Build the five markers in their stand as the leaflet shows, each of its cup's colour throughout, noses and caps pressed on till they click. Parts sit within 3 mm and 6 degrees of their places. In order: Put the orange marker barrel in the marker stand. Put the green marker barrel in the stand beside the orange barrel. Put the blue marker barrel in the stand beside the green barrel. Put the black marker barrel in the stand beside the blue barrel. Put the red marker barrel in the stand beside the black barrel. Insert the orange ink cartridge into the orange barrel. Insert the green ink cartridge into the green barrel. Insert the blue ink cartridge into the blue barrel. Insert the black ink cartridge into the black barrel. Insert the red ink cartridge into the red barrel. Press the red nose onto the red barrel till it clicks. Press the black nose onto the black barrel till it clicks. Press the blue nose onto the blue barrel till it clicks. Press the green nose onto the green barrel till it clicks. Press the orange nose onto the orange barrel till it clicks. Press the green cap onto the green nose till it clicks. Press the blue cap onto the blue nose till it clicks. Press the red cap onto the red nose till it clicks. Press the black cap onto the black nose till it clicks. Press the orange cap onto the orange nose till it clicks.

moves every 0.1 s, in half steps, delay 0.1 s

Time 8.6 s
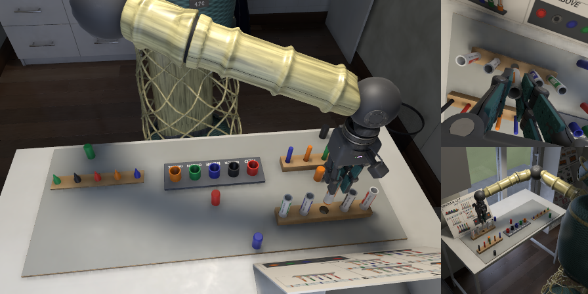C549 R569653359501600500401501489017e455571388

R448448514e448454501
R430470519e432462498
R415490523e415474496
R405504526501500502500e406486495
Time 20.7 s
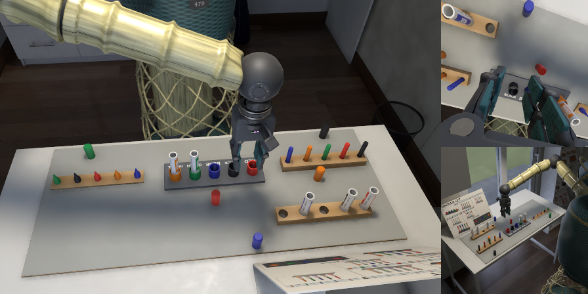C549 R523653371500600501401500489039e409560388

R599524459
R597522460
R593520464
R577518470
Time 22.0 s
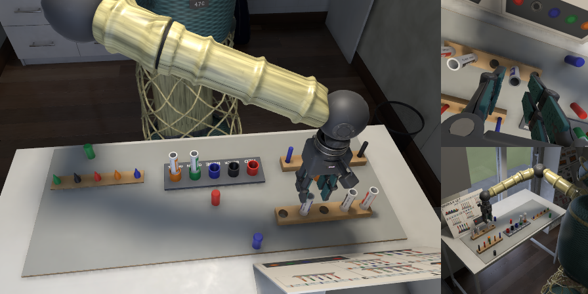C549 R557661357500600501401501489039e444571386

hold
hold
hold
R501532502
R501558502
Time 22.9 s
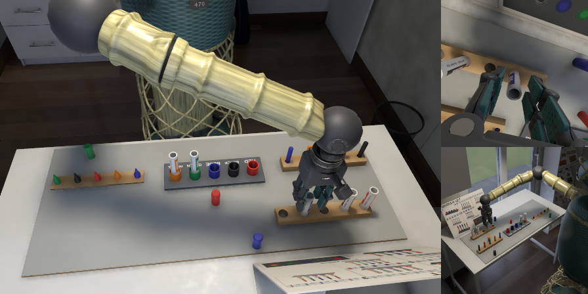C549 R557670357500600501401500489039e446576385

R500500500500500500471
hold
R500500500
hold
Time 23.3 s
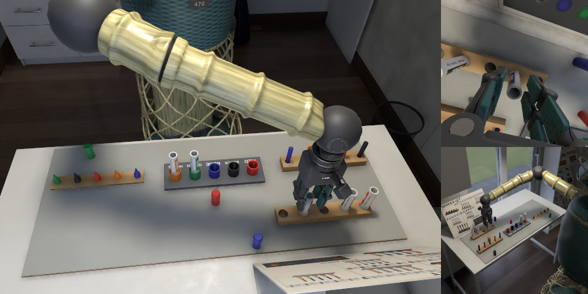C549 R557670357500600501401500489027e445575385

hold
hold
R500496500
R501476502
R500456503
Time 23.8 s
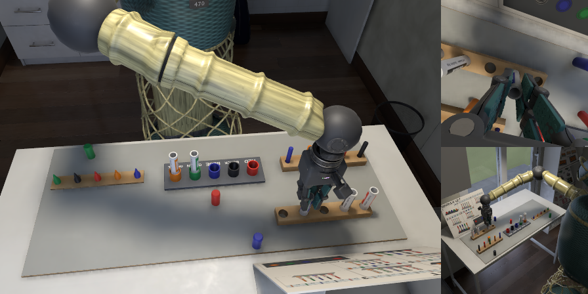C549 R557670357500600501401500489017e446575385

R491450504
R480456510
R457464522
R433472534
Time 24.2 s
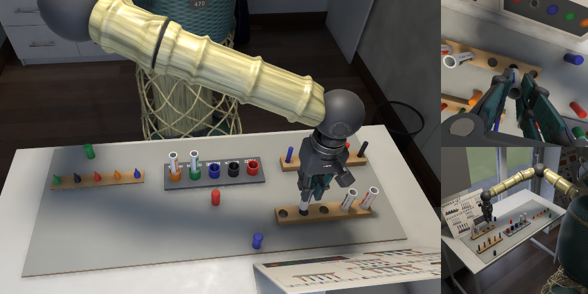C549 R555660358501600500401501489017e442570386

R418482543
R411492548
R407498549
R407498549
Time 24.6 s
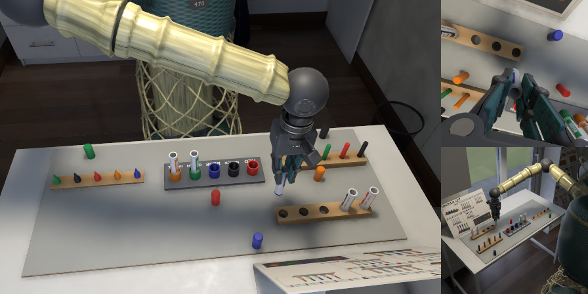C549 R538656367501600500401501489017e424563386

R405498550
R408498551
R411498548
R416500545
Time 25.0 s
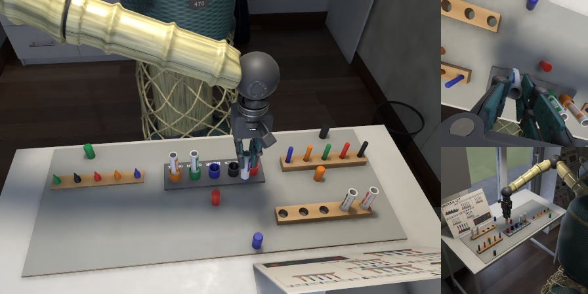C549 R518656378501600500401501489017e404560389

R430500537
R447500529
R472500516
hold
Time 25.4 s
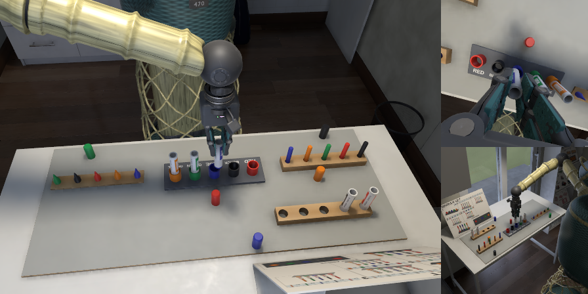C549 R503656386501600500401501489017e389559393

R501500502500500503500
hold
hold
R500512500
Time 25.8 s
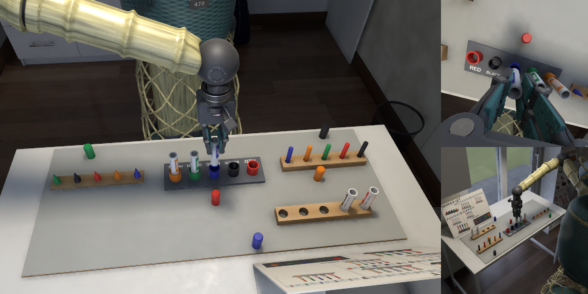C549 R502656386500600500401500489017e388558393

R500524500
R500528500
R500526500
R500530500
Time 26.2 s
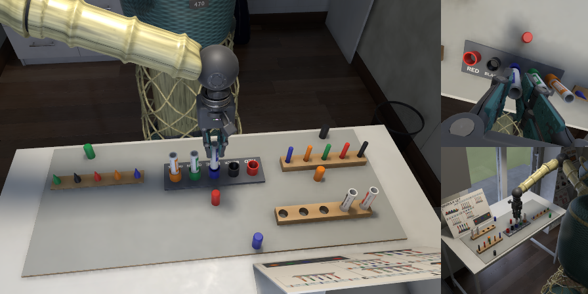C549 R501660386500600500401500489017e389560392

R500534500
R500528500
R500514500
R501506502
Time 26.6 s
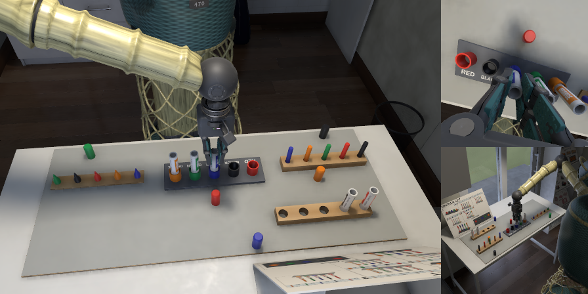C549 R501667386500600500401500489017e390563391

hold
hold
R500502500502500499522
hold
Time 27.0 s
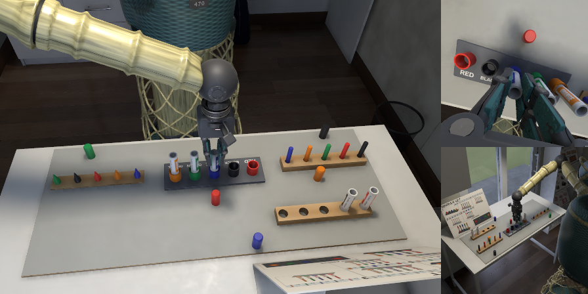C549 R502667386499600500401499489017e391563391

hold
hold
R501494502
R503474500
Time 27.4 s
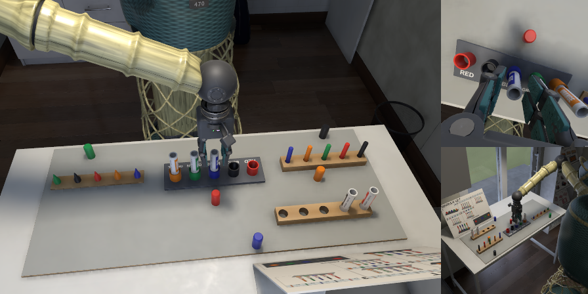C549 R501667386500600500401500489039e390564391

R504454499e495484506
R515438497e500476507
R528434491e515472504
R548446484
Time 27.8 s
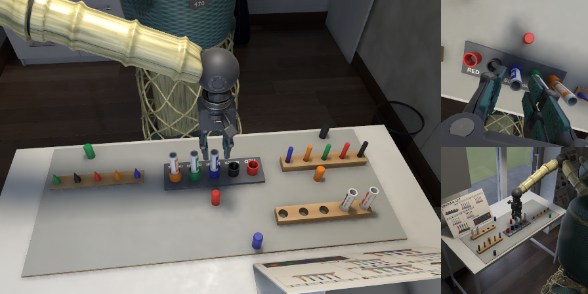C549 R503659386500600500401500489039e389560392

R565466480
R583488474
R593504468
R599514469
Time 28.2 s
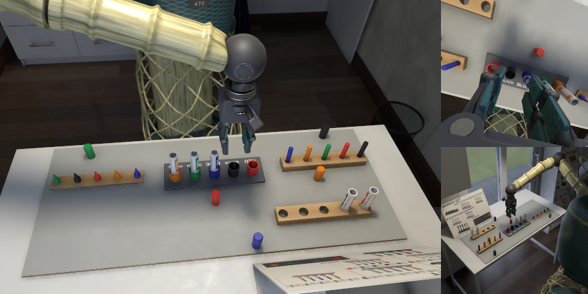C549 R516650382500600501401500489039e402557390

R599518469
R599516469
R599516469
R601516468
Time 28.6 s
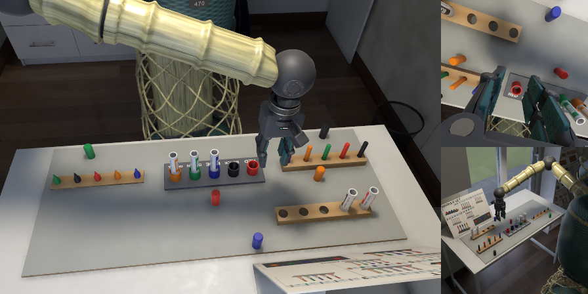C549 R538654375500600501401500489039e424560387

R601518468
R599518466
R598518468
R595516470
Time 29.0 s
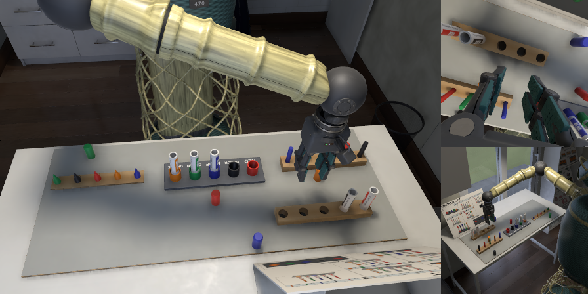C549 R560657367499600501401500489039e446567387

R591516472
R577514476
R556510481
R529504489
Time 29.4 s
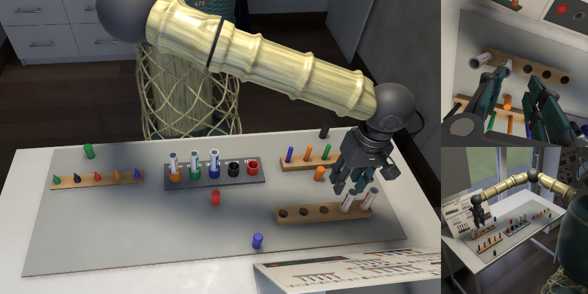C549 R579660361500600502401500489039e466574390

hold
hold
hold
R500532500499500498500
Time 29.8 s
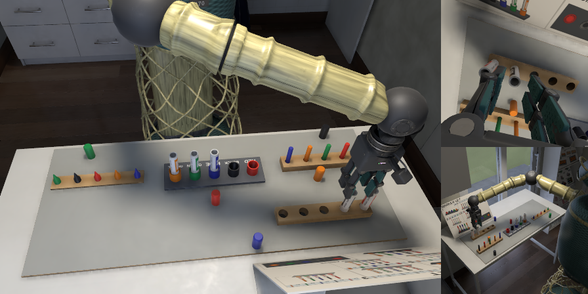C549 R583661360500600501401500489039e470576391

R500560500
R500550500
R500520500
hold
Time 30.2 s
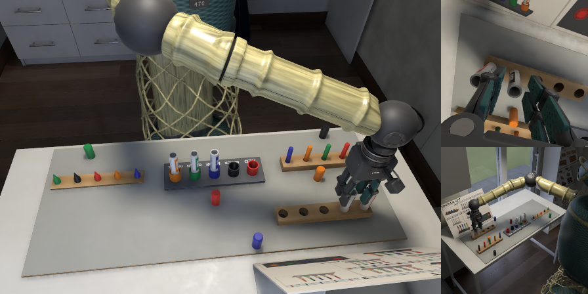C549 R583670360501600501401501489039e471581391

hold
R500500500500500500471
hold
hold
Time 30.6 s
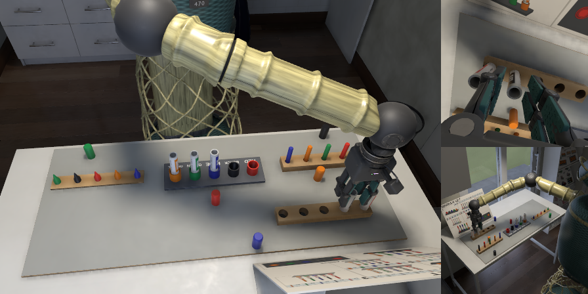C549 R583670360501600500401501489039e470581391

hold
R500496500
R500476500
R498456501
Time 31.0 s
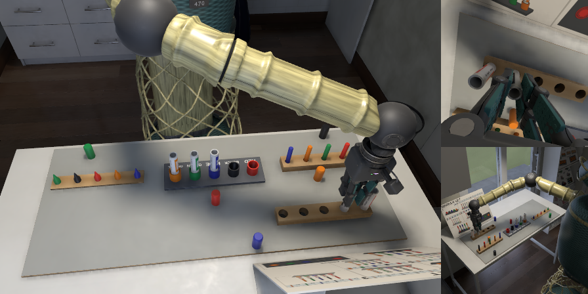C549 R583670360501600500401501489017e470581391

R491450504
R480458510
R456464518
R431472528
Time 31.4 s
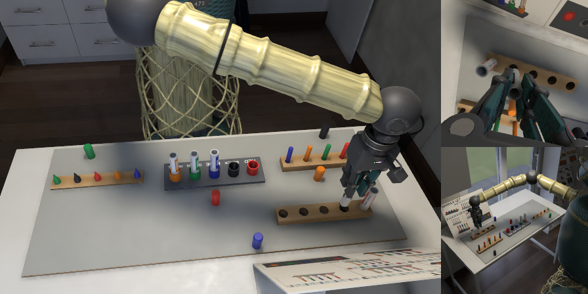C549 R581661361501600500401501489017e467575391

R413482534
R406492537
R404496539
R403498540
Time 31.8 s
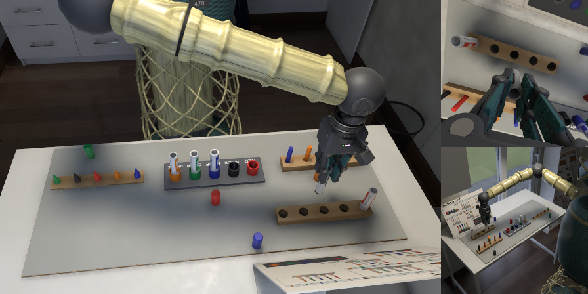C549 R564656368501600499401501489017e448567387

R403498540
R401500541
R403500540
R405500540
